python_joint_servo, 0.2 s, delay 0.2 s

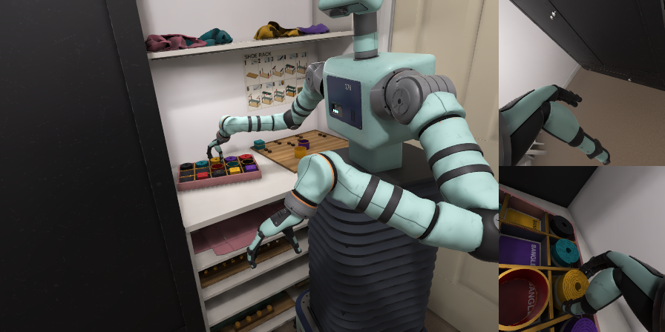R joints 6 47 7 92 43 -84 74, 436 -559 56, 0 0 -100, 66 -75 0, 51, tips 13 8 105, 18 71 105, 2 71 105. L joints 10 55 -7 130 68 -98 68, 417 309 163, 0 0 -100, -100 0 0, 81, tips 13 10 103, 18 -89 104, 3 -90 105. Torso joints 270. Base. Camera 554 799 590, -18 -90 -40, -97 24 -9
right.servo_j([0.098, 0.818, 0.128, 1.598, 0.757, -1.468, 1.287])
right.gripper.move(0.051)
right.move_thumb(0.013, 0.008, 0.105)
right.move_index(0.018, 0.071, 0.105)
right.move_middle(0.002, 0.071, 0.105)
left.servo_j([0.178, 0.963, -0.117, 2.269, 1.179, -1.710, 1.195])
left.gripper.move(0.081)
left.move_thumb(0.013, 0.010, 0.103)
left.move_index(0.018, -0.089, 0.104)
left.move_middle(0.003, -0.090, 0.105)
torso.move(0.270)
base.move(0.000, 0.000, 0.000)

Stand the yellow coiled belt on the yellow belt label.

right.servo_j([0.098, 0.813, 0.123, 1.590, 0.746, -1.456, 1.285])
right.gripper.move(0.037)
right.move_thumb(0.014, 0.014, 0.104)
right.move_index(0.018, 0.066, 0.105)
right.move_middle(0.003, 0.069, 0.105)
